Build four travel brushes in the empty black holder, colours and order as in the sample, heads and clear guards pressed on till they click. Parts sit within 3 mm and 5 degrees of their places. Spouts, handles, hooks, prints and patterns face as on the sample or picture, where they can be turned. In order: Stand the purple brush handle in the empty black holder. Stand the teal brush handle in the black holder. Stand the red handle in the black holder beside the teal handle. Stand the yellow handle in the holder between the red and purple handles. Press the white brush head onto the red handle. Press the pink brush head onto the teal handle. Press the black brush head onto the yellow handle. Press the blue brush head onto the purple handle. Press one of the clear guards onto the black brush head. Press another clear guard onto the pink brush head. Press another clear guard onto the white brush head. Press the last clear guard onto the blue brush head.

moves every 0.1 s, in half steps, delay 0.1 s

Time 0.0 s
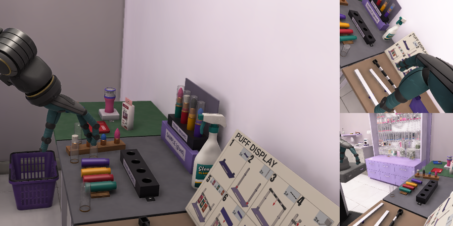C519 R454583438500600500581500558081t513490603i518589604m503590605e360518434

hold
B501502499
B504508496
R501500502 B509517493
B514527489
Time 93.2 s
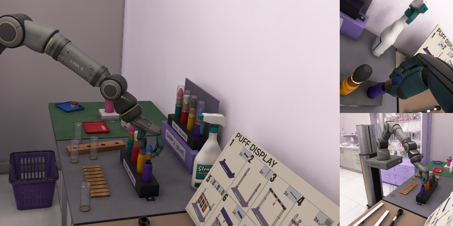C519 R494624524503600501599498483014t513525604i518551606m504553605e396545537

R500520500
R500520500
R500518500
R500516500
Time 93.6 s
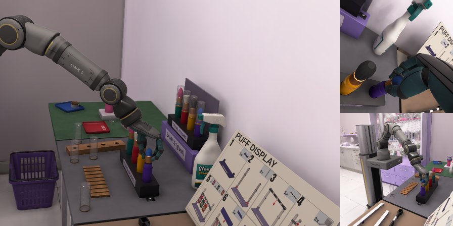C519 R494627524503600501599497483014t513525604i518551606m504553605e396547536

R500512500
hold
Rt501511497i499494498
Rt501512496i499493497m500496498
Rt501514496i499492497m500495498
hold
Rt501510497i500494498m500497499
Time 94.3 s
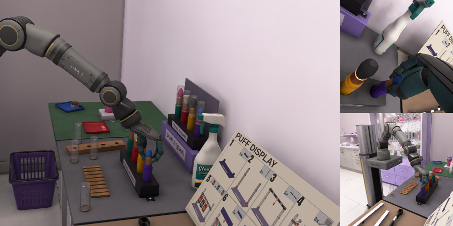C519 R494627524503600501599497483016t513524604i518552605m503554604e397547536

R500502500t500503499i500498499m500499499
R500500500t500499500i500501500m500501500
Rt500499500i500501500m500501500
Rt500498500i500502500m500502500
Rt500498500i500503500m500503500
R500496500t500494500i500507500m500506500
R500480500t500492500i500511500m500509501
R500462500m500507501
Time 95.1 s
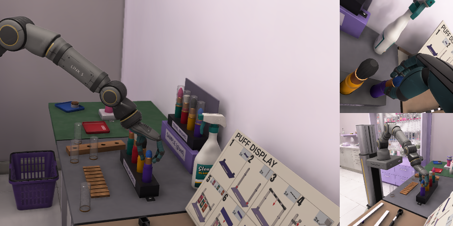C519 R494627524503600501599498483028t513519604i518559605m503560605e397547536

R500440500
R499422498
R490402492
R479392482t500499500
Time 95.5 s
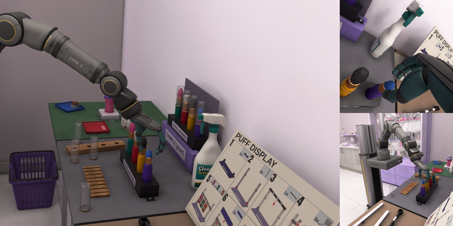C519 R494617523503600501599497483036t513515604i518564605m503564605e394543537

R452406462
R426434443499500503500
R403476427
R394512420
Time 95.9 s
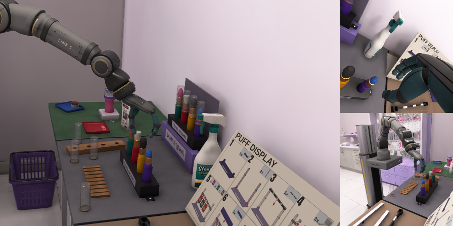C519 R485605516502600501599498483037t513515604i518564605m503564605e385533534

R393544421
R397564424499500503500
R400578426
R405584430
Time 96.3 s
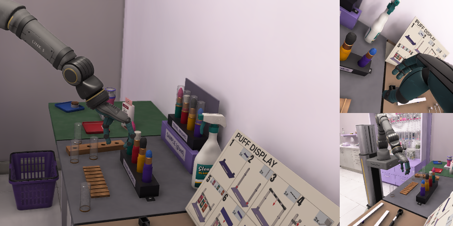C519 R468613504502600500599498483037t513515604i518564605m503564605e376528527

R414586436499500503500
R428584446
R446572461
R467554474
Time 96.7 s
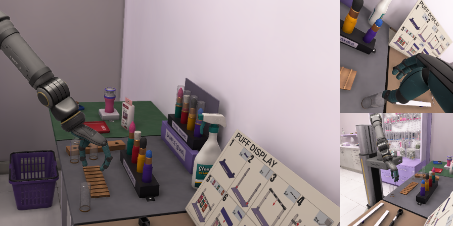C519 R456626495501600500599499483037t513515604i518564605m503564605e372530517

R481534486
hold
hold
hold
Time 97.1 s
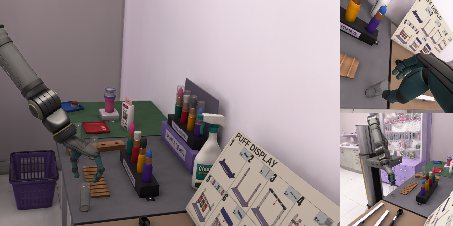C519 R454630494500600500599500483037t513515604i518564605m503564605e371532514

hold
R501522502
R501544502
R501570502
R500580500
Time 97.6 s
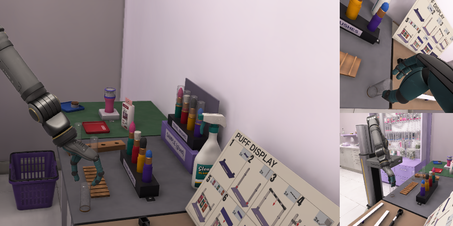C519 R454635494500600500599500483037t513515604i518564605m503564605e373534512

R500570500
R500552500
R500530500
hold
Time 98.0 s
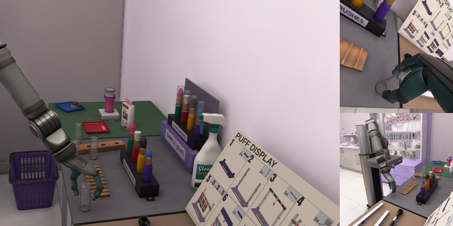C519 R454644494500600500599500483037t513515604i518564605m503564605e376540508

hold
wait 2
Rt500505500i500495500m500495500
hold
Ri500495500m500495500
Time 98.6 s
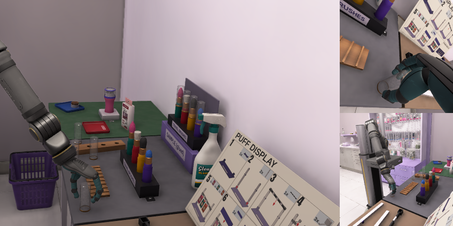C519 R454645494500600500599500483032t513517604i518562605m503562605e376540507

Rt500504500i500495500m500495500
Rt500504500i500495500m500495500
Rt500504500i500495500m500495500
Rt500501500i500499500m500499500
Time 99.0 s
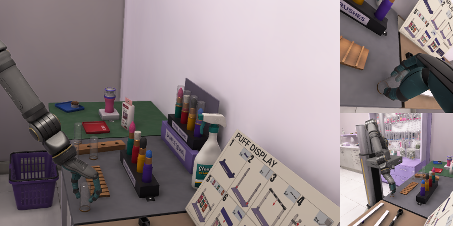C519 R454645494500600500599500483024t513520605i518556605m503556606e376540507

Rt500506499i499497499m500498499
Rt501512497i499494498m500497498
Rt501515496i499492498m500496498
R501490502
R502470503501498502500i500491497m501494498
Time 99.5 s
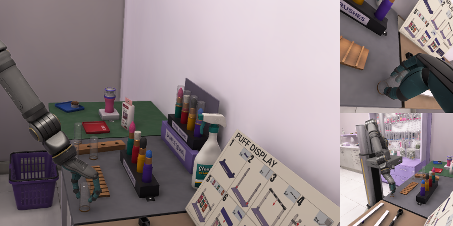C519 R454645494500600500599500483022t513521604i517556605m503556605e376540507

R510442512500492500500
R523416528500486500500
R537396547500480500500
R553390568500476500500
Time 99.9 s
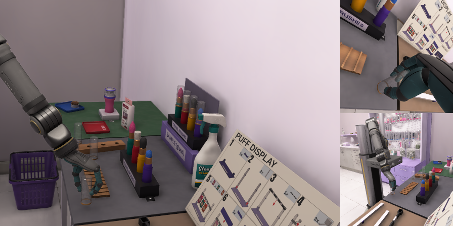C519 R455637496500600500599500487022t513521604i518555605m504556605e374535512

R563390583500472500500
R569398593500472500500
R575404599500472500500
R578410604499472498500
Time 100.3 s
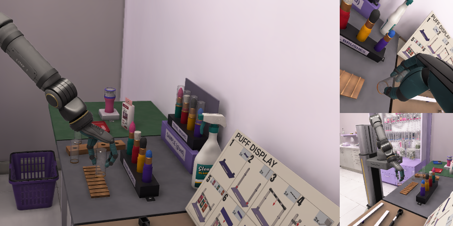C519 R465620508500600500600500502022t513521604i518555605m504556605e375530521

R581416608499470498500
R583424611499470498500
R583436608500468500500
R581452608500468500500
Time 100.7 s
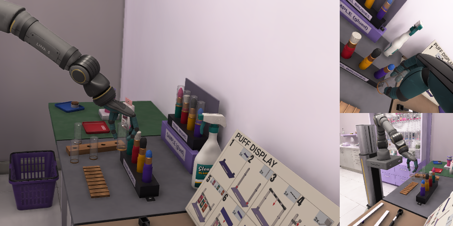C519 R477607524501600499599499517022t513521604i518555605m504556605e381532527

R569472589499470498500
R548496564499476498500
R529508538501482497500
R514510517
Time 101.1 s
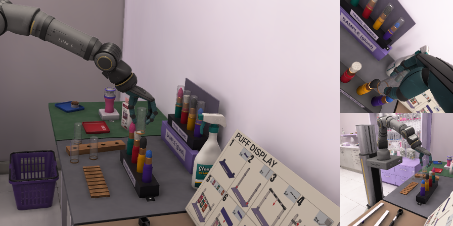C519 R487603537501600499595500532022t513521604i518555605m504556605e388538529

hold
hold
hold
R500508500498500501500
